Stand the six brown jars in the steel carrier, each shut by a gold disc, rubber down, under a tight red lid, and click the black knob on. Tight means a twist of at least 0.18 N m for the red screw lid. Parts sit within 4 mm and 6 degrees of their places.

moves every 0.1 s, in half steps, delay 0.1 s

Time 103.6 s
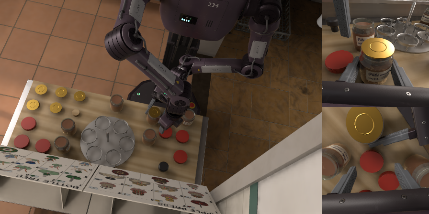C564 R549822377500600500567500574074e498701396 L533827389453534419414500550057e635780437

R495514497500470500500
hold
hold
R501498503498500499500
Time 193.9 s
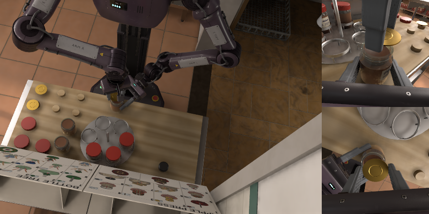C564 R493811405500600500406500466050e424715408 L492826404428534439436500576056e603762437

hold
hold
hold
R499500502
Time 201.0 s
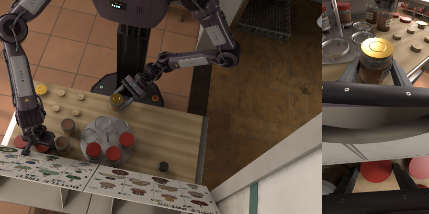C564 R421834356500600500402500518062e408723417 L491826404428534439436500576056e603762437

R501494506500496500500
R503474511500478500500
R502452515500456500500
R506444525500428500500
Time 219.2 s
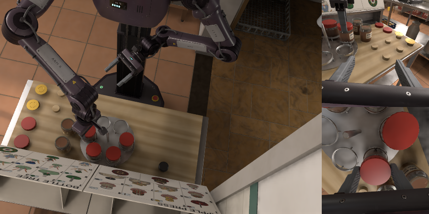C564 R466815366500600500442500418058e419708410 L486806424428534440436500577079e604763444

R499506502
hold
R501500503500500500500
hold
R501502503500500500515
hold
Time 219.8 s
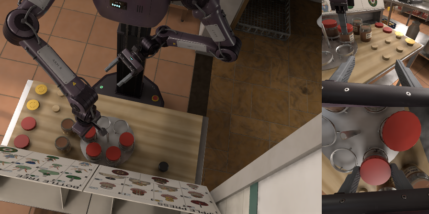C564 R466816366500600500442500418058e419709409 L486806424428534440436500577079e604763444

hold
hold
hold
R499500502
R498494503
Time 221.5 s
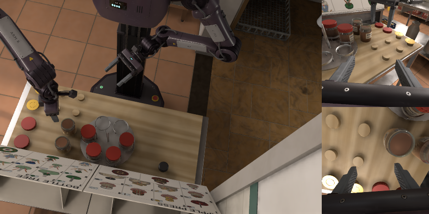C564 R430814387500600500521500402073e390702430 L486806424428534440436500577079e604764444

R422528550499444502500e454532570
R424530547499446502500e465522563 Le501504498
R431532542500450500500e474522557
R443530535500458500500e481518545
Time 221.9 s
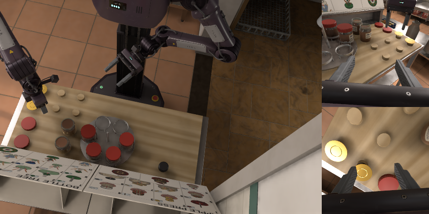C564 R412820397500600500558500419073e379709446 L486806425428534440436500577079e604765444

R467520522499474502500e490514527
R490506508
hold
hold
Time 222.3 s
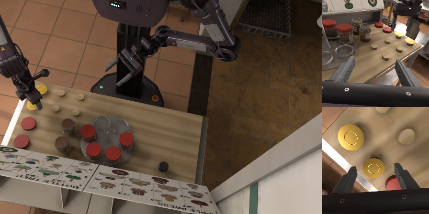C564 R406824400500600500571500429073e376711453 L486806425428534440436500577079e604763444

hold
hold
R502496501
R504496500
hold
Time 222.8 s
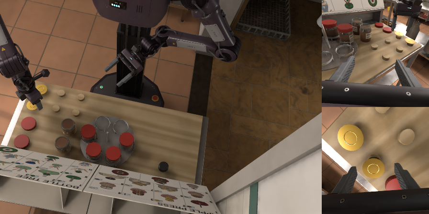C564 R406824400500600500570500429073e376711453 L486806424428534440436500577079e604763444

hold
R502498501
hold
R497506501
R487522499
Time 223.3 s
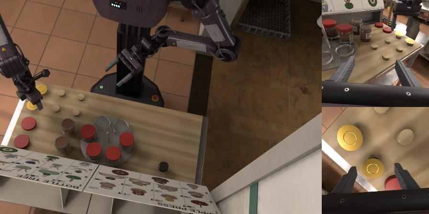C564 R406824400500600500570500429073e376711453 L486806424428534440436500577079e604764444

R484532499
R491528499
R499518502
R503506502500500500500
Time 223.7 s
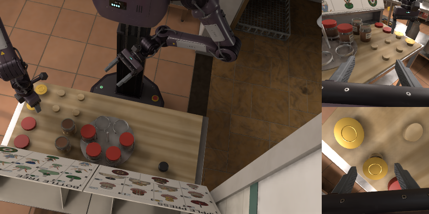C564 R403830400500600500570500429073e377713451 L486806424428534440436500577079e604764444

hold
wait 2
R502498501500500500463
hold
R502498501
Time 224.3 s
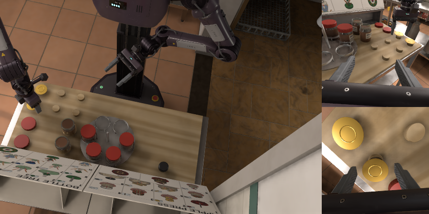C564 R404831400500600500570500429073e377714451 L486806424428534440436500577079e604764444

hold
hold
hold
hold
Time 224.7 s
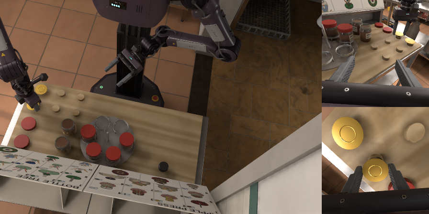C564 R404831400500600500570500429050e377714451 L486806424428534440436500577079e604764444

hold
R506484499500494500500
R513460494500484500500
R531444484500468500500
R553444472500448500500
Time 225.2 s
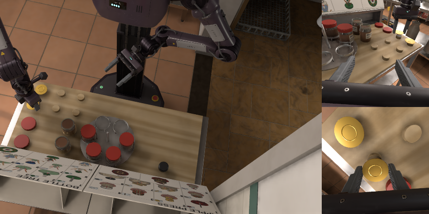C564 R405827399500600500574500433050e377712451 L486806424428534440436500577079e604764444

R568452462500438500500e524474442
R573462458502436501500e533476431
R576468458502436501500
R579472457500436500500
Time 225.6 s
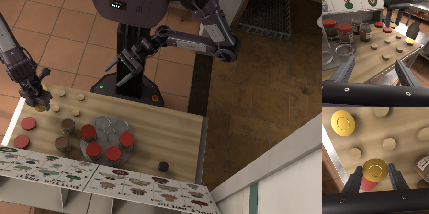C564 R418817391500600500596500471050e381707442 L486806424428534440436500577079e604764444

R579476457498436499500
R579482457498436499500
R576488458500438500500
R573494458500440500500
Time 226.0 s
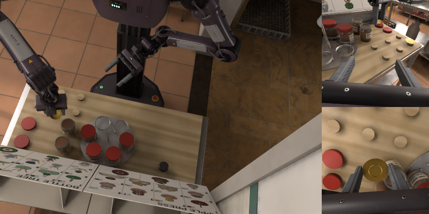C564 R435812381500600500598500520050e392705428 L486806424428534440436500577079e604764444

R555498468498456499500
R526500488498480499500
hold
hold
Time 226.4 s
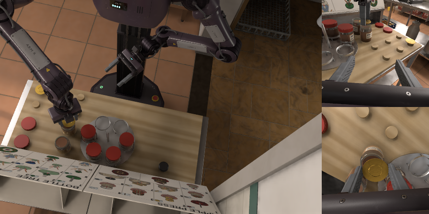C564 R446811375500600500587500550050e401704420 L486806424428534440436500577079e604764444

hold
hold
R495512497
R490524496
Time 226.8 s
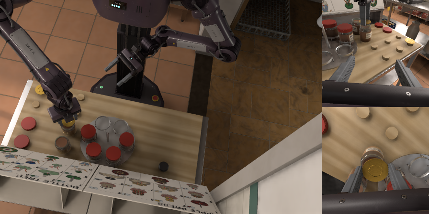C564 R446811375500600500587500549050e401704420 L486806425428534440436500577079e604764444

R493524500e509506494
R496518502e510504492 Le497500493
R499508502e507506497
hold
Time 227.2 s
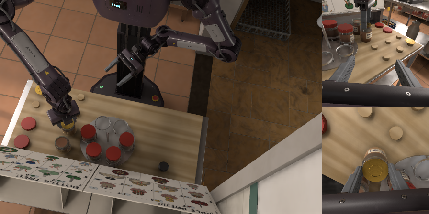C564 R444816374500600500587500549050e402705419 L486806424428534440436500577079e604763444

hold
hold
R501508503503498499522
hold
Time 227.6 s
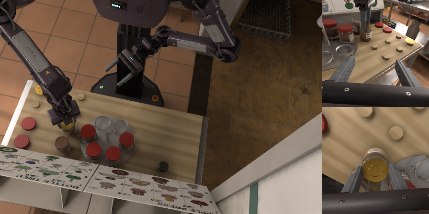C564 R444816374499600499587501549050e402706419 L486806425428534440436500577079e604764444

R500508504501500498500
hold
R500508504
hold
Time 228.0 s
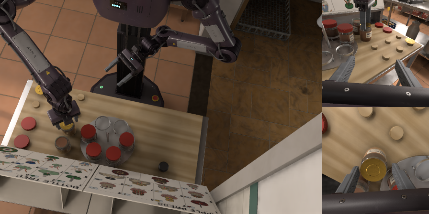C564 R444816374499600500587501550071e402706419 L486806424428534440436500577079e604764444

R501500503
R502518504
R501538503
R502546501
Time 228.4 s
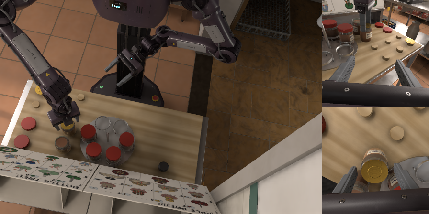C564 R444819374500600500587500550072e402707419 L486806425428534440436500577079e604764444

R501544498
R502526501
R501508503
R501498503
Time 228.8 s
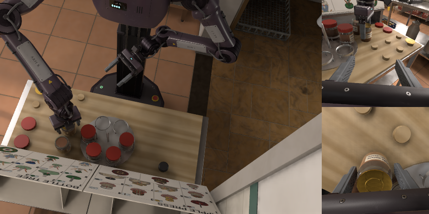C564 R445828374500600500587500550072e405713417 L486806424428534440436500577079e604764444

hold
hold
hold
R499500502
R499500502
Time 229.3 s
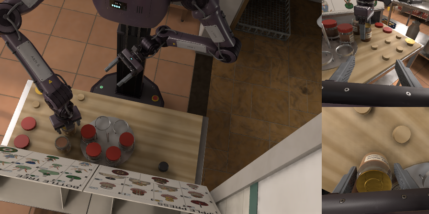C564 R445827374500600500587500550072e405713417 L486806424428534440436500577079e604764444

hold
hold
R501498503500500500472
hold
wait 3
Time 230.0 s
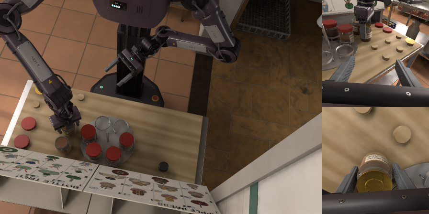C564 R444828374500600500587500550059e404713417 L486806424428534440436500577079e604764444

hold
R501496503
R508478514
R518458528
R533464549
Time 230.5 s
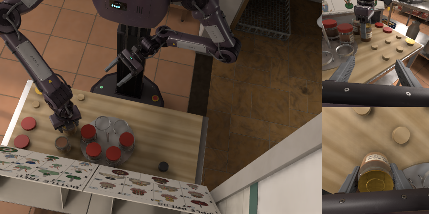C564 R445826375500600500587500550058e404712418 L486806424428534440436500577079e604764444

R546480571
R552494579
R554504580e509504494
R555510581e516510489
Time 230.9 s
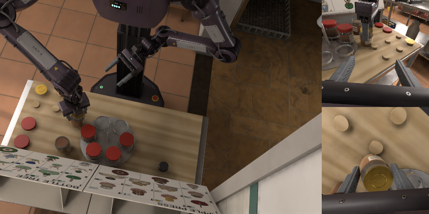C564 R454821388500600500587500550062e401710419 L486806425428534440436500577079e604764444

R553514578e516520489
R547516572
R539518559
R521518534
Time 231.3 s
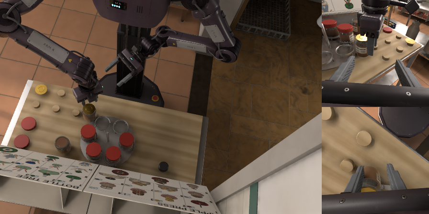C564 R465824405500600500587500550044e405713417 L486806424428534440436500577079e604764444

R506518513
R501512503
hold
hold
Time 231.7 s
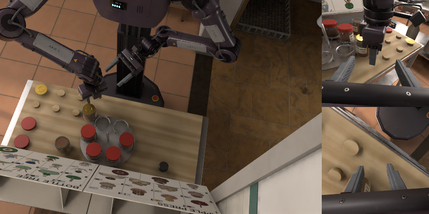C564 R468828409500600500587500550044e407717416 L486806424428534440436500577079e604764444

hold
R499498502500500500531 L501500503500500500493
hold
hold
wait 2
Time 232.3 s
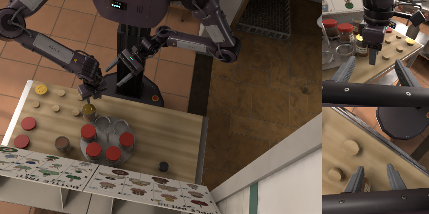C564 R468828409500600500587500550045e407717416 L486806424428534440436500577071e604764444

hold
hold
hold
R501480503 L492506495
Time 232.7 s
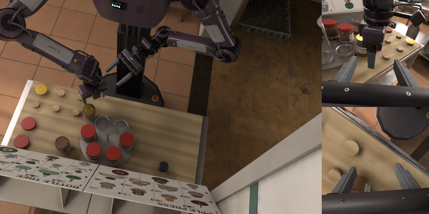C564 R468828409500600500587500550075e407717416 L486806424428534440436500577072e604764444

R501446503 L477520484
R497422501 L469530478
R492414497 L468536476
R480414495500498500500 L467536477
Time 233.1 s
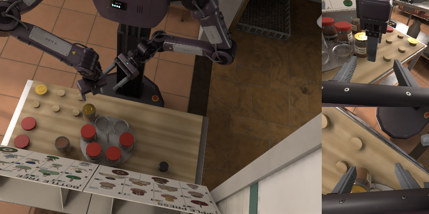C564 R467815409500600500587500550075e404711417 L481811420428534440436500577072e600766443

R463416487 L466532474
R445430478502498501500e456448541 L474522481
R427452469502496501500
R416476464
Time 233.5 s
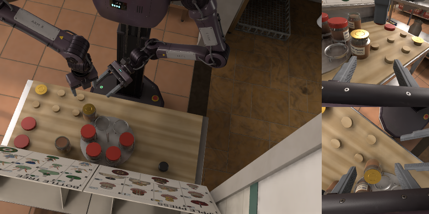C564 R458799404500600500586500551075e396700424 L475817415428534440436500577072e594770441

R414500463500498500500 L502500501
R414518463499498502500
R417530463499496502500
R419538464
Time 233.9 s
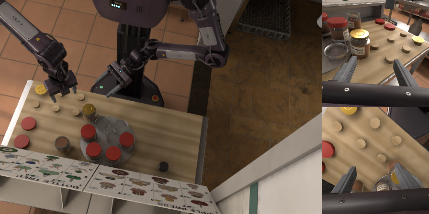C564 R439800396500600500585500553075e387698435 L475817415428534440436500577072e594770441

R420544467500498500500e489512514
R424548467500498500500e493518507
R427548466497496501500e494532506
R427552469e497536501 Le498500499
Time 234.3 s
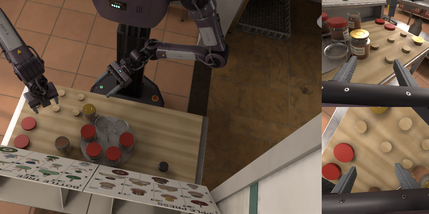C564 R421810387500600501584500555075e384702438 L475817415428534440436500577072e594770441

R427554469499498502500
R432554469
R441548473500498500500
R459534482
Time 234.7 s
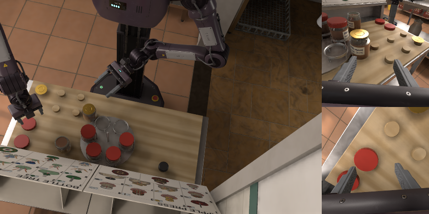C564 R405822380500600501583500556075e384709437 L475817415428534440436500577072e594770441

R484512492497498501500
R497500501 L502498504
hold
hold
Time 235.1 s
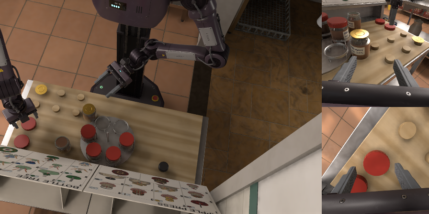C564 R401826378500600500582500557075e385711436 L475817415428534440436500577072e594770441

hold
R503498499
L504500500
R504496500
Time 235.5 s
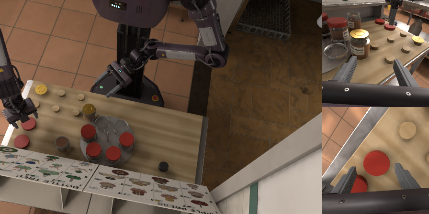C564 R401826378500600500582500557075e385711436 L475817415428534440436500577072e594770441

L504498500
hold
hold
R541482509500500500497 L522484514
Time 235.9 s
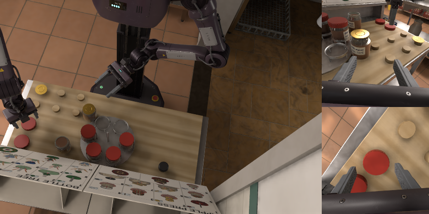C564 R402826378500600500582500557075e385711436 L475817415428534440436500577072e594770441

R583466518500500500507 L544470525
R598460523 L553462528
R600464524 L553462528
R599468522 L550464526
